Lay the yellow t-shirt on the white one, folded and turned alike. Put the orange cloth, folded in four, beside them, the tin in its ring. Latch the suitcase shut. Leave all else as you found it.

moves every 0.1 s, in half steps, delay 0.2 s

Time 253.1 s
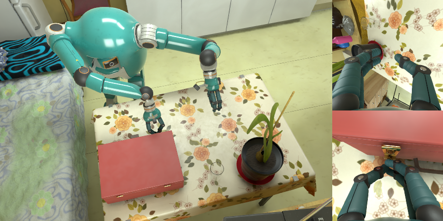C557 R471810418517588456407500464000t500494644i512502646m488503646e390738456 L542765427515585449477553581030t500524646i512477647m488477647e542759516

R487470522504506500500t500459500i500541500m500541500 L499500509t500526500i500473500m500473500
R482466519506506501500t500470498i500531498m500530498 L500500512502500501500t500521499i500478499m500478499
R478464515506506501500m500517498 L500502512t500513499
R475464515506506501500t500494499 L498502511504500500500e502492508
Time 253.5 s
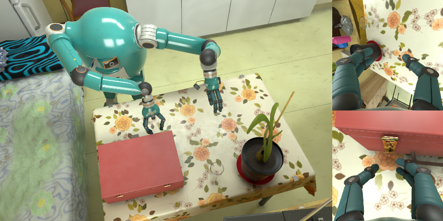C557 R468805423516589457406501467063t500459647i512539649m488539649e387733454 L542765428514585450476552582082t500550646i512451648m488451648e542759517

R471466513506506501500m500503499 L498502511t500502500e505482512
R465466512506506501500 L500500512503500502500e504484516
R462468510505506503500 L499502513503500502500e503490515
R461466507505506503500 L499502513e501492510
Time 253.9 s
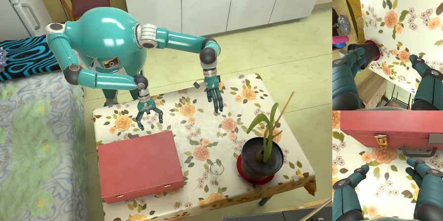C557 R462797427513591460404501471084t500449646i512550647m488550647e381727451 L542765431514587452476550583100t500559645i512442646m488442646e543757519

R457468507506506501500 L499502513504500500500
R452468507504506500500 L498502515
R449470505506506501500 L498502515503500502500e501492514
R448472502506506501500 L498502515503500502500e503484515
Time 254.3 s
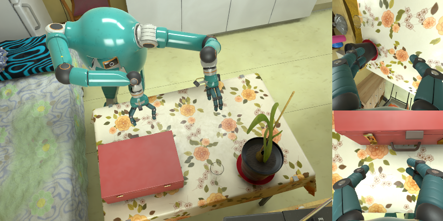C557 R452790429511592463403501475084t500449646i512550647m488550647e372722447 L541765434513588454476548585100t500559645i512442646m488442646e543756521

R446472501506506501500 L499500513504500500500e503484511
R441474498505506503500 L499504513504500500500e501492510
R439470497505506503500 L499500513503500502500
R437476498506506501500 L499502513503500502500
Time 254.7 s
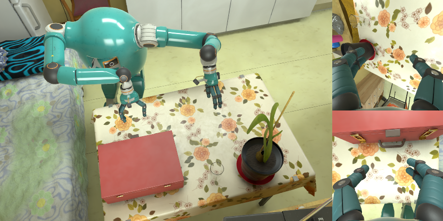C557 R440783429508594466402501480084t500449646i512550647m488550647e360717445 L541766438512589457475545586100t500559645i512442646m488442646e544753525

R435478497506506501500e439480497 L499502513504500500500e501490514
R432478493506506501500 L499502513504500500500e503480515
R432478490506506501500 L499502513e501486514
R429482491505506503500 L499502513503500502500e500496512
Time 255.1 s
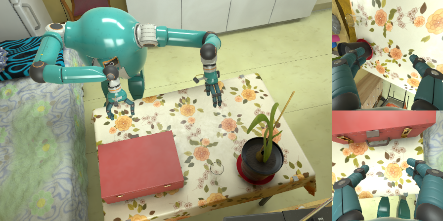C557 R426778429506595470401501484084t500449646i512550647m488550647e347713445 L541766441512591459475542587100t500559645i512442646m488442646e544751527

R430482489505504503500 L499500513
R426486487506506501500 L498502511504500500500
R425486486506506501500 L498502511
R423488485506506501500 L499502509e499496509
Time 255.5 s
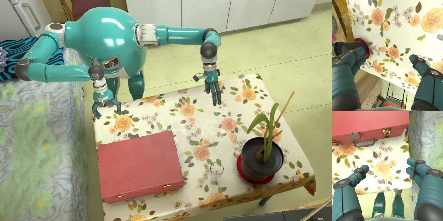C557 R410774427504596473401501488084t500449646i512550647m488550647e332712446 L541767444511592461475540588100t500559645i512442646m488442646e544751529

R424490484505506503500 L499502509502500501500e500490512
R422492483505506503500 L499502509e500484512
R427496483504506500500 L500502507502500501500e500486507
R454498487 L500500504502500501500e500492507
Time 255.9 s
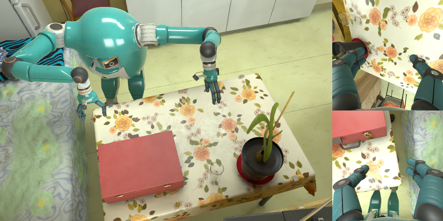C557 R393771424502597477400500493084t500449646i512550647m488550647e317711450 L541767446510592463475539589100t500559645i512442646m488442646e544749532

hold
hold
R502504501501500503500
hold
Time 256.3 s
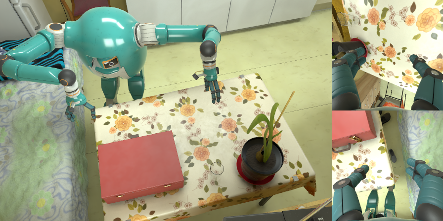C557 R385771422502598479400501495084t500449646i512550647m488550647e312712452 L540767447510593464474538589100t500559645i512442646m488442646e544748532

hold
hold
hold
hold
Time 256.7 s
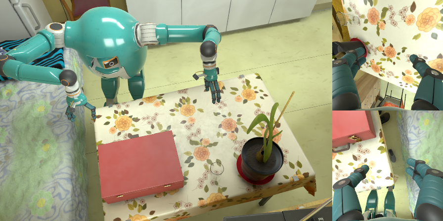C557 R385771422501598479400500495084t500449646i512550647m488550647e312711452 L541767447510593464474538589100t500559645i512442646m488442646e544748532

hold
hold
hold
hold
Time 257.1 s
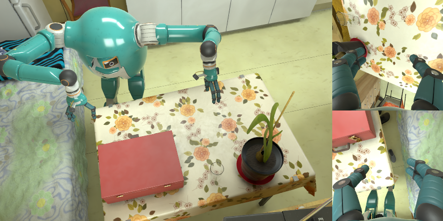C557 R385771422501598479400500495084t500449646i512550647m488550647e313711452 L541767447510593464474538589100t500559645i512442646m488442646e544748532

hold
hold
hold
hold
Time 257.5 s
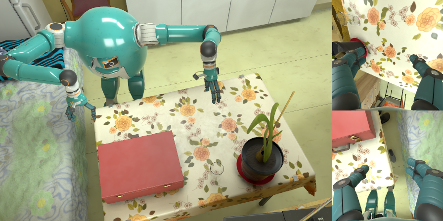C557 R385771422501598479400500495084t500449646i512550647m488550647e313711452 L541767447510593464474538589100t500559645i512442646m488442646e544748532

done
